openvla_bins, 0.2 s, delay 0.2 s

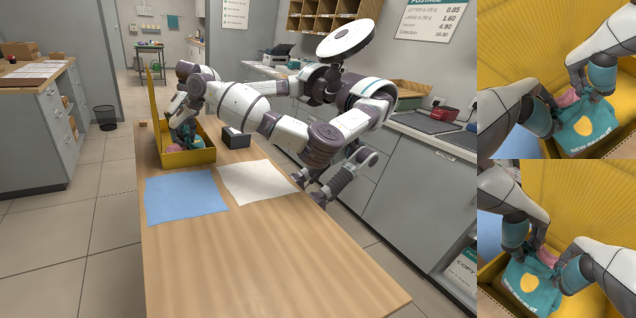R -246 -132 1014, 25 83 49, -83 45 -33, 0, tips 21 52 152, 29 71 155, 4 67 153. L -210 -79 935, 15 70 70, 95 -30 9, 4, tips 22 -46 153, 31 -71 154, 5 -70 154. Base. Camera 525, 7 -85 -52

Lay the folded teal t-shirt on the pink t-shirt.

124 134 130 127 127 129 0 128 128 128 128 128 128 128 128 128 124 134 130 128 127 129 0 128 128 128 128 128 128 128 128 128 128 128 128
